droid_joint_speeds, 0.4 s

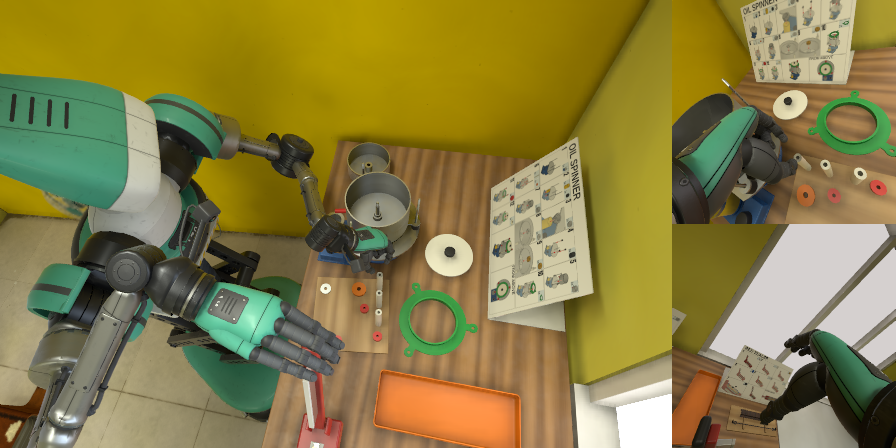R joints 133 63 -80 123 -113 93 -116, 452 -219 571, 49 -9 -87, 85 -15 50, 96, tips 15 -12 123, 21 106 124, 4 106 125, -13 107 122, -28 104 102. L joints 47 26 -54 111 11 -107 99, 508 90 157, 17 -16 -97, -71 -71 -1, 16, tips 15 -25 124, 15 -69 125, 6 -43 74, -10 -40 66, -21 -39 59. Torso joints 289. Base. Camera 574 -343 1129, -18 47 -86, 97 22 -8

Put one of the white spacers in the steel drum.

[0.00, 0.00, 0.00, 0.00, 0.00, 0.00, 0.00, 0.00, 0.000, 0.000, 0.000, 0.000, 0.000, 0.000, 0.000, 0.000, 0.000, 0.000, 0.000, 0.000, 0.000, 0.000, 0.000, -0.08, -0.01, -0.04, -0.05, -0.09, 0.08, 0.08, 0.94, 0.000, -0.016, -0.002, 0.001, 0.014, -0.002, 0.000, 0.001, -0.002, 0.000, -0.003, 0.000, 0.000, 0.003, -0.001, 0.000, 0.000, 0.000, 0.000]
